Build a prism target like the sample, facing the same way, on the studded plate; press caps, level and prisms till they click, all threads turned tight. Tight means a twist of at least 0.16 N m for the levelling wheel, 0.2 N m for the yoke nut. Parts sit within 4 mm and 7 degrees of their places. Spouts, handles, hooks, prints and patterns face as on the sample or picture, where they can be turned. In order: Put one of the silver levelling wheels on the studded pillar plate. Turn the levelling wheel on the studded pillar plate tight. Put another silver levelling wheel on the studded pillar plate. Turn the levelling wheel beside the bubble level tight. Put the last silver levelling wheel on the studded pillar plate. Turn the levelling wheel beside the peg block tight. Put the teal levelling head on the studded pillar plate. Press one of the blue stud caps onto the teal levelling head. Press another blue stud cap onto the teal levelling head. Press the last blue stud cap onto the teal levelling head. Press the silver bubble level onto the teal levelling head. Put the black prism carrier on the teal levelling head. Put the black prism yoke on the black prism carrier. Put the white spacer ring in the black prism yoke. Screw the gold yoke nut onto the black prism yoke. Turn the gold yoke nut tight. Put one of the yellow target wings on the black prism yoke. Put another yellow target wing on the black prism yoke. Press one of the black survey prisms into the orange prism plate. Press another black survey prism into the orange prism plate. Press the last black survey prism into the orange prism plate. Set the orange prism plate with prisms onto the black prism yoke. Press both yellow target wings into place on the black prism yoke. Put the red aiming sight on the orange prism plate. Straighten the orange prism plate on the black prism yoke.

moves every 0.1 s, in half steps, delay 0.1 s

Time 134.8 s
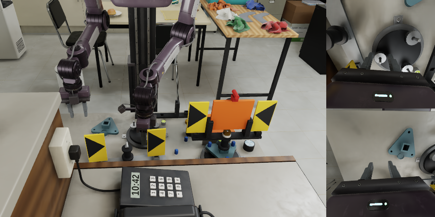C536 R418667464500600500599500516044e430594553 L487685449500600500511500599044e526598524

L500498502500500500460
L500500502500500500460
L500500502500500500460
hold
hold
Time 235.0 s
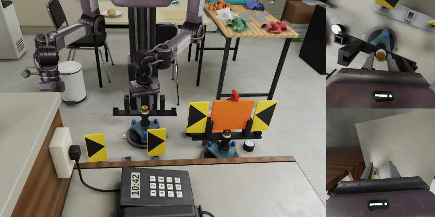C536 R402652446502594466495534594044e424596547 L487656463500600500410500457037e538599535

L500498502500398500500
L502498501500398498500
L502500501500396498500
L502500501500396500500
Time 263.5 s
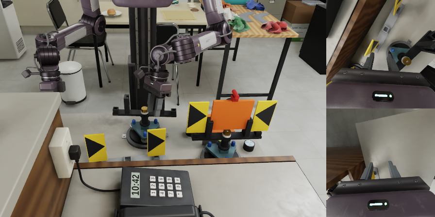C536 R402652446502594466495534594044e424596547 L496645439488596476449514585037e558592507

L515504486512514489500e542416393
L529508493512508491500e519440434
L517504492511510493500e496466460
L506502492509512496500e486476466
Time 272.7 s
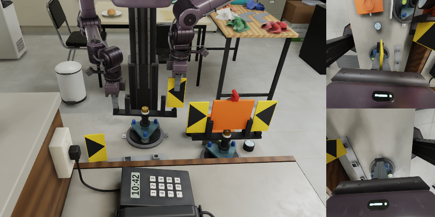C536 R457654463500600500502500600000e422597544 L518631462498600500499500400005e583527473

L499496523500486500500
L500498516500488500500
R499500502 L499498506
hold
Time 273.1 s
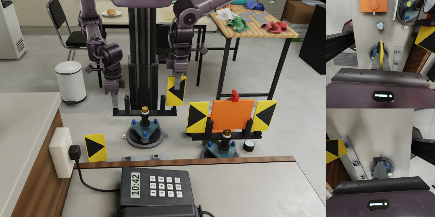C536 R457652463500600500502500600000e423597545 L518631465497600499507499400005e584528473

hold
L499500502
hold
hold
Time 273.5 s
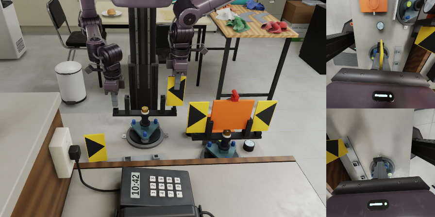C536 R457652463500600500502500600000e423597545 L517631464497600499506499400005e584528473

L497500505
hold
hold
hold
R492496477500498500530
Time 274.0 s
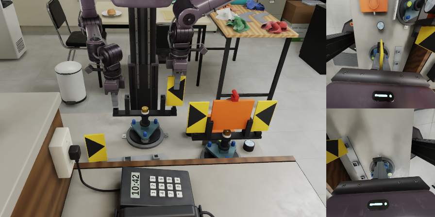C536 R457652463500600500502500600000e423597545 L517631465497600499506499400005e584528473

R484490450500496500500
R478486427500492500500
R472482412500490500500
R470480402500488500500
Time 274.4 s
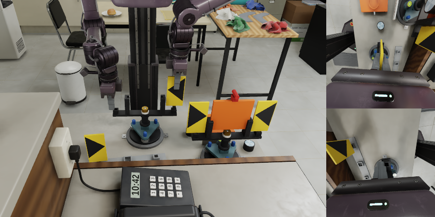C536 R454650453500600500498500600000e428598537 L517631465497600499506499400005e584528473

R470482402500488500500
R468486403500488500500
R470492411498488500500
R478504433498492500500
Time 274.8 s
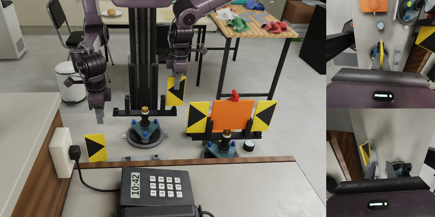C536 R448647431500600501489499599030e434599517 L517631465497600499506499400005e584528473

R484514459498496500500
R491510482
R497502497
hold
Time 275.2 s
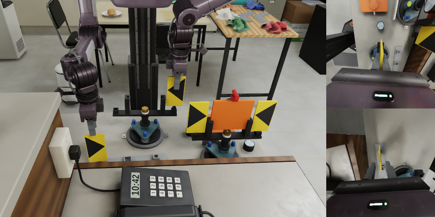C536 R444649419500600501485499599030e431597507 L517631465497600499506499400005e584528473

hold
R500522502
R500544500
R498556500
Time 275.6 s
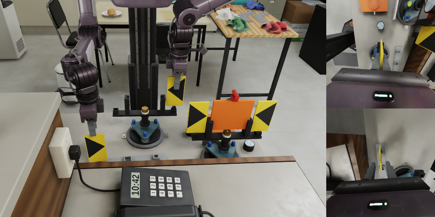C536 R445651420500600500485500599030e430597506 L517631465497600499506499400005e584528473

R499558502500500498500
R500548502
R500530502
R500512502
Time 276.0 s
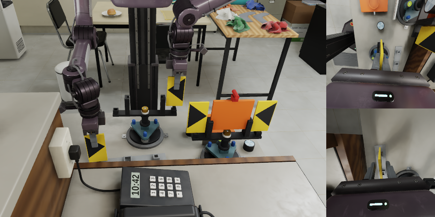C536 R445663419500600500485500599030e425597505 L517631465497600499506499400005e584528473

R500502502
hold
hold
R499498502500500500470
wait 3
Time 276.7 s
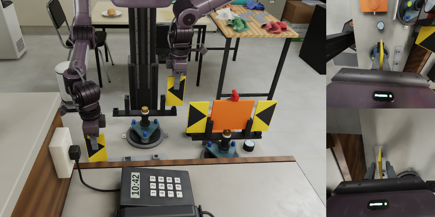C536 R444665419500600500485500599030e424597505 L517631465497600499506499400005e584528473

hold
hold
hold
hold
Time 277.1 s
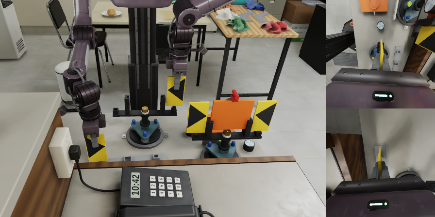C536 R445665419500600500485500599005e424597505 L517631465497600499506499400005e584528473

R501490504
R499476506
R505462519497502505500
R510454541495502512500
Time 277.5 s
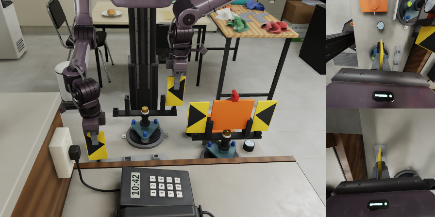C536 R445661420500600500485500599005e425597506 L517631465497600499506499400005e584528473

R514450556492502518500
R515446560488504526500
R515440562486504528500
R516436566487504524500
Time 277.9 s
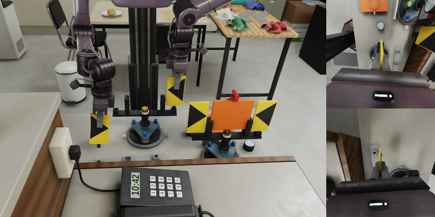C536 R448650432483598491487506599005e420599516 L517631465497600499506499400005e584528473

R518432568493506512500
R519428569503506495500
R518432568509504479500
R515438562514504472500
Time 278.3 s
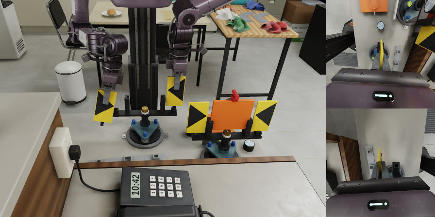C536 R452634447480598490490509599005e416599525 L517631465497600499506500400005e584528473

R513448561514504474500
R513458561511504479500
R511478545507504486500
R505508519
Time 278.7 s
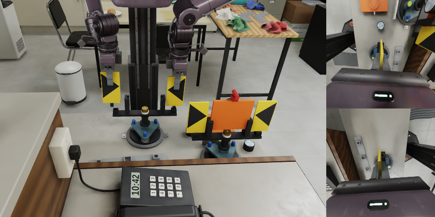C536 R456624460499600499494501600005e433597541 L517631465497600499506499400005e584528473

R501520504502500500500
hold
hold
hold
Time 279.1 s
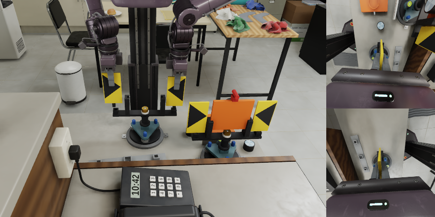C536 R456626461500600500494500600005e434597544 L517631465497600499506500400005e584528473

hold
R502506501500498500500
R504514499500496500500
R503514497
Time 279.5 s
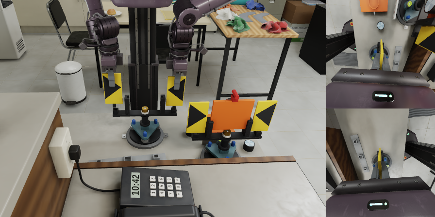C536 R457627461500600500493500600005e433597544 L517631465497600499506499400005e584528473

R502512500500498498500
R500510502
R499510502
R499512502 L500500502
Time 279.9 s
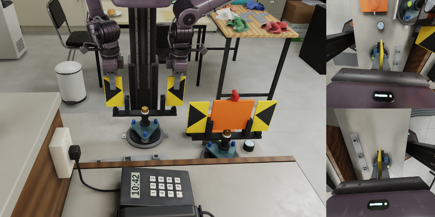C536 R457630460500600500492500600005e433597544 L517631465497600499506499400005e584528473

R499512502 L500502502
R500508502
hold
hold
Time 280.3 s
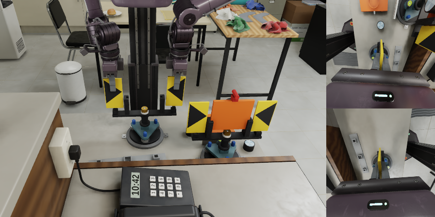C536 R457632460500600500492500600005e432597544 L517631465497600499506499400005e585528473

hold
R500508502 L500504502
R501512504
R501514504 L500506502
R500516502
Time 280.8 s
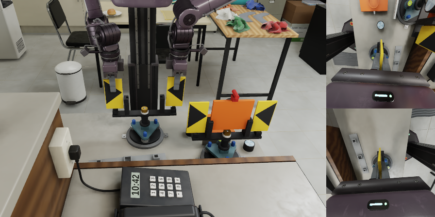C536 R457633461500600500492500600005e431597543 L517631465497600499506499400005e584529473

R500516502 L502506501
R500516502 L502506501
hold
hold
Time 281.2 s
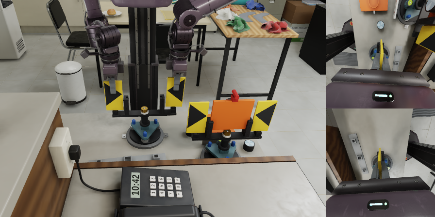C536 R457634460500600500492500600005e430597543 L517632465496600499506499400005e584529473

R503504503 L502502501
R503500503 L502498501
R500498502 L502494501
R501496504
R501494506500502500500 L500494502500502498500
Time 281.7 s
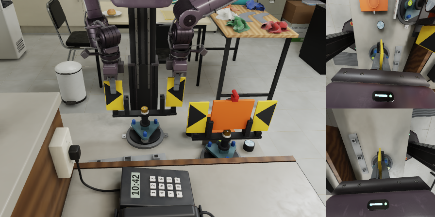C536 R457634460500600500492500600005e431597544 L517632465497600499506500400005e585529474

L500494502e494488493
R499496504 L500496502500502498500
hold
hold
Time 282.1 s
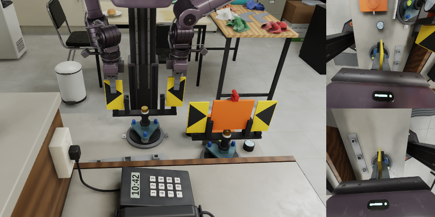C536 R457634461500600500493500600005e431597544 L517631464497600499505499400005e584528473

hold
R500500502500502500523 L500496502500500498523
hold
hold
hold
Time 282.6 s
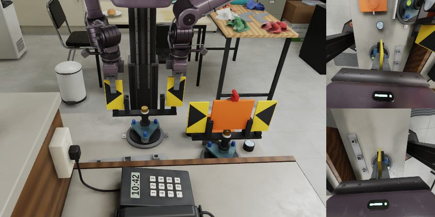C536 R457634461500600501494499600005e431597544 L517631464497600499505499400005e584527473

L499500502500500500500
hold
hold
hold
hold
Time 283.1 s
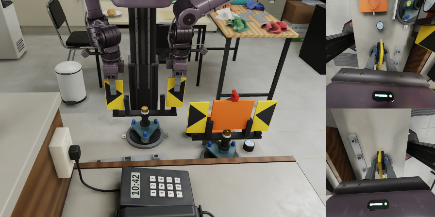C536 R458634461500600500494500600028e431597544 L517631464497600499505499400028e584527473

hold
L498498500
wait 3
L515486504499494502530
L533478508497486505500
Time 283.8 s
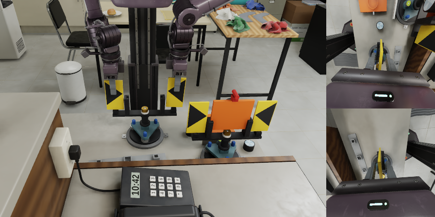C536 R458634461500600500494500600028e431597544 L517631464497600499505499400028e584527473

L552504512496478507500
L565538513495472512500
L559560512495470514500
L546572510495468514500
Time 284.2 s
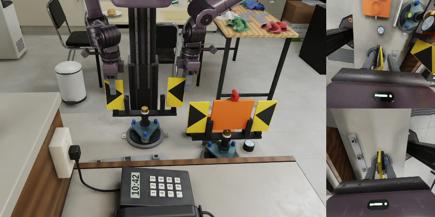C536 R457634461500600500494500600028e431597544 L528633466492600495521497402047e597528486

L531582507495468514500
L520588505495468514500
L511592503497470513500
L507596502499476513500
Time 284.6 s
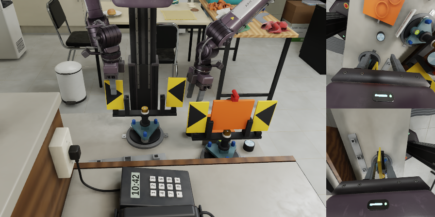C536 R458634461500600500494500600028e431597544 L536651467483598489544498410058e603537497

L502596501498486509500
L499592502
L497572503
L496548501
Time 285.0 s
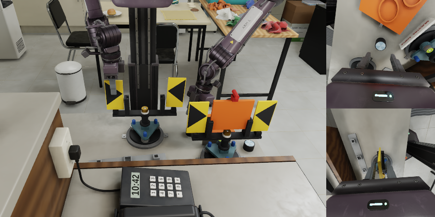C536 R458634461500600500494500600028e431597544 L538673468479597486555500416058e599548496

L496524501
hold
L499498502500498500500
hold
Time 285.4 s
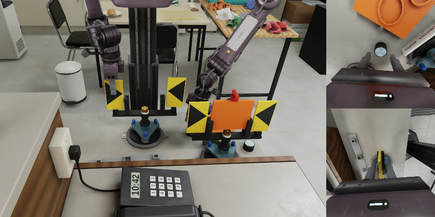C536 R458634461500600500494500600028e431597544 L537680468478597486555500416058e596553495

hold
L496518501
L496538501
L496540501
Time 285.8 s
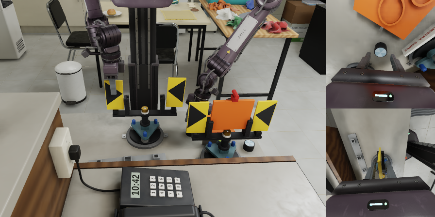C536 R458634461500600500494500600028e431597544 L537681468479597486556500417058e596554494

L498530500
L499516502
hold
hold
